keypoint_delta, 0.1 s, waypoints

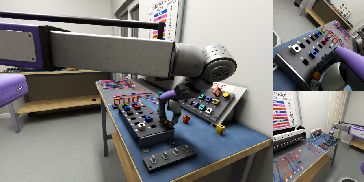R 107 223 385, 0 100 0, -51 0 86, 20, tips 15 30 122, 23 65 123, 6 64 123, -9 31 78, -18 32 70. Base. Camera 285, 0 29 96, 100 -2 0

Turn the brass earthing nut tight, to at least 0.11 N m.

R500500499486500500512500501t500500499i500497500m500494500r500500500l500500500 B500501500
